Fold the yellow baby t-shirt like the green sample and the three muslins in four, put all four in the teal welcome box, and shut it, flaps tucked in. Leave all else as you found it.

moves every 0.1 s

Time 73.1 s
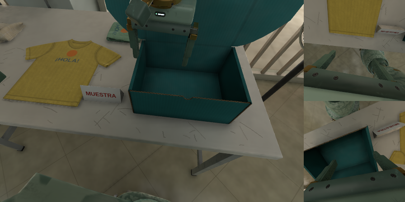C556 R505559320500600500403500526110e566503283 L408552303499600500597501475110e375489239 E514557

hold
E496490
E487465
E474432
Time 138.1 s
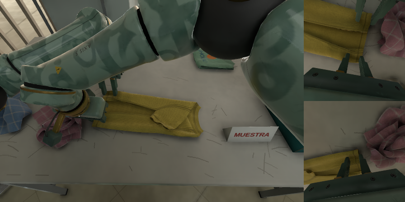C552 R457597308504596526401500513028e521514291 L461597334498599483401500513029e409554296 E500552

R502509500 L501508499
R501506500 L501506499500500500497
hold
hold
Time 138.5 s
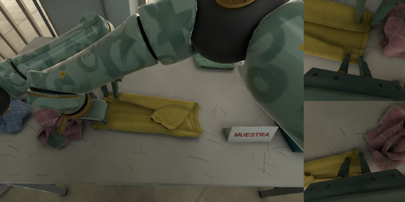C552 R458599309504597526401500514028e521516291 L461600334498599483401500513026e409557296 E500552

hold
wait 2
R501501500 L500500499500500500503
L500502499
R500502500 L500503499500500500497
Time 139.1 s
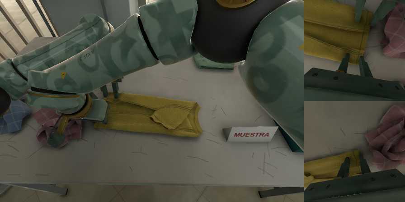C552 R458599309504597526401500514028e521516291 L461600334498599483401500513029e409557296 E500552

L500503499
L500503499
L500503499
hold
R501503500
R501503500500500500493 L500503499500500500495
R502502500 L501503499
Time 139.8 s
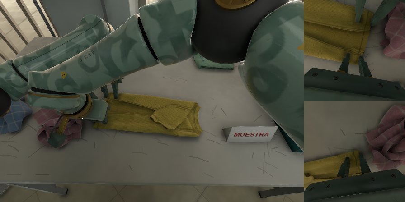C552 R458600309503596526401500514027e521516291 L461600334498599483401500513022e409558296 E500552

R503502500500500500490 L502503499500500500495
R503503500 L503503499
R503503500499500500495 L503502499499500500494
R504502500 L504503499
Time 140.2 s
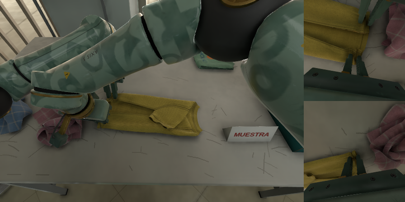C552 R459600309503597526401499514013e522516292 L462600334498599483401500513013e410557296 E500552

R503502500500499499496 L503503499500500500496
R503503499 L503502499
R503503499500500500497 L503503499500500500497
R504502500 L503503499
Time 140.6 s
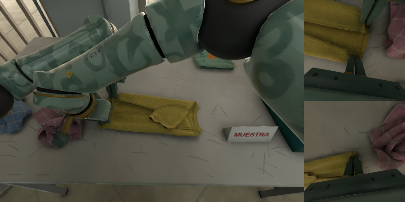C552 R460600309503597526401500514004e523516292 L463600334498599483401500513005e411557297 E500552

R503502500 L503503499
R502503500
L502503499
L501503499500500500490
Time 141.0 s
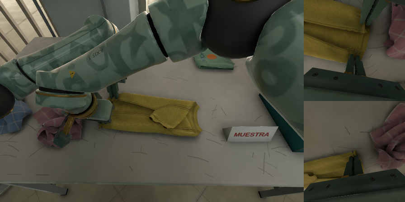C552 R461600309503597526401499514004e524515293 L464600334498599483401500513005e411557297 E500552

L501503499
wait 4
L501502499
hold
hold
L501503500
hold
L500503499
hold
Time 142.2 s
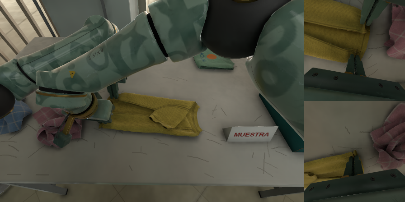C552 R461600309503597526401499514004e524515293 L464600334498599483401500514004e411557297 E500552

hold
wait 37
R502495499e503501502 L501495499
R504486499e508497503 L503487499
R505479499e509492502 L505479499500499501500
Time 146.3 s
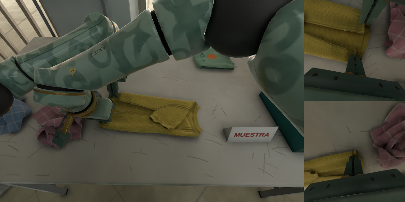C552 R462597308503597525401500514004e526515293 L464598333498599483401500514004e411555297 E500552

R506475499501500501500 L507475498
R508476498 L508476498500500501500
R511477499 L510477498500500501500
R513479498500500501500 L512478498500500501500
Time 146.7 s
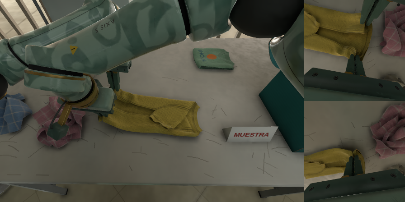C552 R465587308502596526401498514004e531508293 L468588333496599483401498513004e413547300 E500552

R515480497 L515479498501500501500
R517481497500500501500 L518481497501500501500
R519482497 L519482496500500501500
R521485497 L521484496500500501500
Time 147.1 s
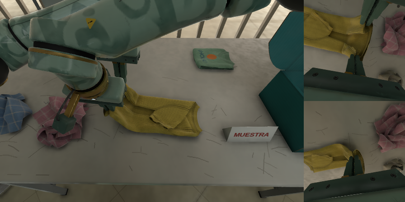C552 R472578307500596527401497513004e540502293 L475579332495599484401497513004e419539302 E500552

R522487497500500501500 L522487497501500501500
R523488497 L522489497501500501500
R524490496 L523489496501500501500
R524491496500500501500 L524490496
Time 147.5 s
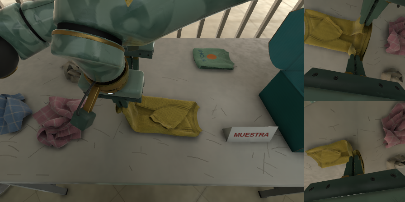C552 R482573305499596527401495513004e551497293 L485574330493599485401495513004e427533304 E500552

R525492496 L525493496501500501500
R526495496 L526495496
R525498496 L525497496501500501500
R525500496500500501500 L525500496
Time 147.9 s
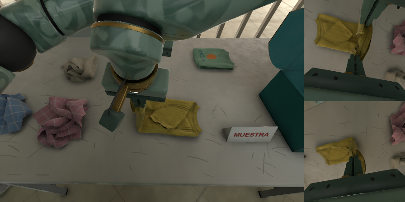C552 R492571304497596527401494513004e563495292 L495572329492599486401494513004e438530304 E500552

R526501496 L525502496501500501500
R526503496500500501500 L526503496
R525504496 L526503496501500501500
R524506496 L524505496
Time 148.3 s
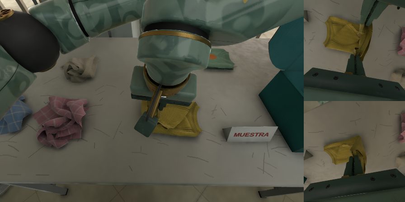C552 R504572302495596527401492513004e575496291 L508573327490599486401492513004e449530303 E500552

R524507496500501501500 L523507496501500501500
R523510497 L523510496e525510495
R523513497500500501500 L523513496501500501500
R520516497 L520516497
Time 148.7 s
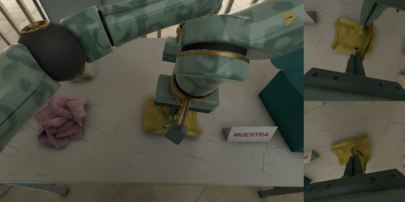C552 R515577301494596527401490513004e585499289 L518578326488598487401490513004e460534301 E500552

R517518497500500501500 L518518497501500501500
R514519497500500501500 L515519497
R512520497500500501500 L512520498502500501500
R510522498500500501500 L509522499
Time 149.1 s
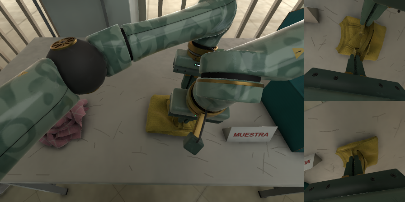C552 R521586300492596527402488513004e591504289 L524587325486598488402488513004e468539298 E500552

R508523498500500501500 L508523498501500501500
R505519499 L505519499
R503513499501500501500 L502513499
R500507499 L500506499
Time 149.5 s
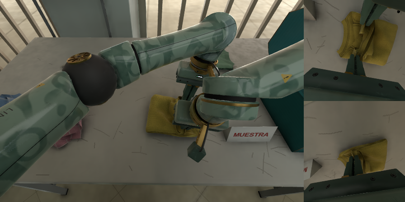C552 R524594299491596527402487513004e593510291 L527595324485598489402487513004e471544297 E500552

hold
L500500500
hold
hold
